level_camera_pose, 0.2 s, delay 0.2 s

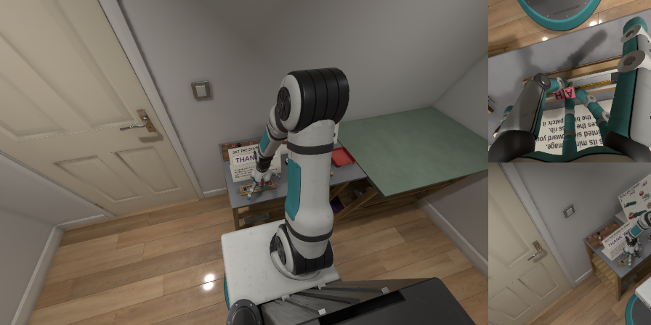R 90 781 442, 2 100 -2, -58 3 82, 21, tips 0 -19 146, 105 -34 135, 10 14 147, -11 15 147, -105 -34 135. Base. Camera 818, 0 80 60, 100 0 0
R522695361502600498442503582021t500500500i500500500m500500500r500500500l500500500 B500500500

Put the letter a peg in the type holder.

R524696361502600498442503582017t500502499m499499500r501498499
